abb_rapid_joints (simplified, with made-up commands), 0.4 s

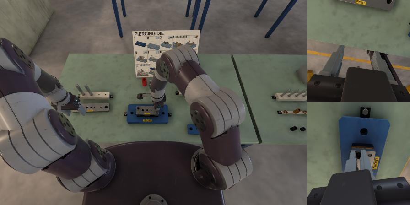R joints -26 41 38 83 0 19 102, 409 -22 942, 0 0 -100, -97 -23 0, 11. L joints 35 11 46 98 -1 26 -34, 328 377 1054, -1 0 -100, 0 -100 0, 63. Torso joints 871. Base. Head -1 61. Camera 8 1 1729, 48 -1 -88, -1 -100 0
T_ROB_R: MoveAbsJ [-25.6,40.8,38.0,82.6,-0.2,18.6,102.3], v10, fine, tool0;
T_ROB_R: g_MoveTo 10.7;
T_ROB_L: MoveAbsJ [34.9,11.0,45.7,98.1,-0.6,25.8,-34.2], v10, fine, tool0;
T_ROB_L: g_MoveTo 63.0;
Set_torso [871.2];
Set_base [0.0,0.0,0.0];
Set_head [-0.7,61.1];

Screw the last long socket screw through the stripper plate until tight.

T_ROB_R: MoveAbsJ [-25.5,41.0,38.1,82.3,0.1,18.8,154.6], v10, fine, tool0;
T_ROB_R: g_MoveTo 20.7;
Set_base [-0.2,0.0,0.0];
Set_head [-0.8,61.1];
